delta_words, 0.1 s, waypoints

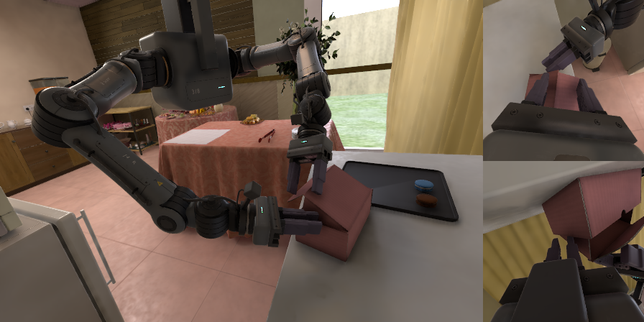R 115 299 371, 99 17 -3, 5 -14 99, 16. L 116 258 443, -31 70 -65, -70 30 65, 55. Base. Camera 1184, -4 37 93, 99 11 0

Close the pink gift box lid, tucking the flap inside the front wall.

R down 1 near 1 tipaway 0 close 1 L left 2 down 25 away 2 tipaway 0 B500500500
